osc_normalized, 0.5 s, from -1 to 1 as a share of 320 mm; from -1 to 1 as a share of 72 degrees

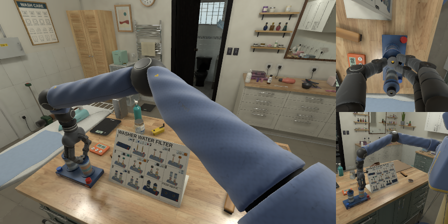R 826 275 159, 0 1 -100, -81 59 0, 18, tips 0 -22 175, 15 20 176, -15 17 176. Base. Camera 147 -24 780, 83 -22 -51, -25 -97 0

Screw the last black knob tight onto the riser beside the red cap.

[-0.001, -0.004, 0.001, 0.000, 0.001, -0.210, 0.97, 0.000, 0.000, 0.000, 0.000, 0.004, 0.000, 0.000, 0.000, 0.000, 0.000, 0.000, 0.000]
